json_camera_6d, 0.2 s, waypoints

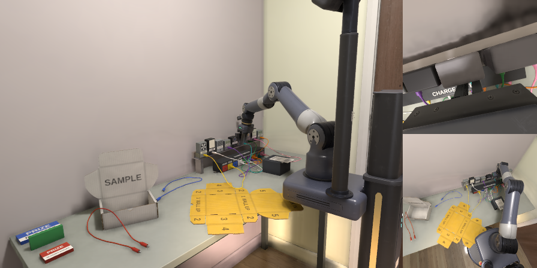R 268 53 1836, -11 94 33, 71 -16 68, 10. Base. Camera 549, -4 -98 -20
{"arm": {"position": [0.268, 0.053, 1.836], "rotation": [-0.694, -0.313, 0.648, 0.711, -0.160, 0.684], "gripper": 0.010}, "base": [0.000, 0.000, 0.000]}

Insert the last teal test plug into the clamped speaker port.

{"arm": {"position": [0.266, 0.053, 1.838], "rotation": [-0.692, -0.346, 0.634, 0.710, -0.165, 0.685], "gripper": 0.000}, "base": [0.000, 0.000, 0.001]}
